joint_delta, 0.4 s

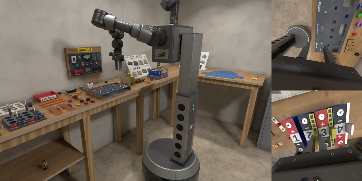R joints 104 62 -125 100 -65 2 -53, 471 -486 984, 2 0 -100, -1 -100 0, 13. L joints 117 41 -123 134 -66 5 77, 400 281 1072, 0 0 -100, 98 -18 0, 46. Torso joints 843. Base. Camera -596 1266 1321, 60 -74 -30, -77 -63 0

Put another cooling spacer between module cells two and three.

R475482498471513506492487 B500500500
